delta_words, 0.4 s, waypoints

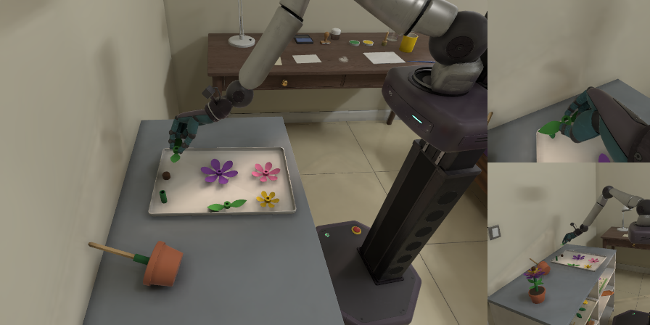R -181 576 691, -39 72 -58, -83 0 56, 8, tips 15 30 125, 16 61 126, 7 44 67, -10 41 60, -21 40 55. Base. Camera 1533, 2 68 74, 100 -2 0

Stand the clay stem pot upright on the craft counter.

R down 94 tipaway 0 close 8t500507498i501493498m500500500r500500500l501500500
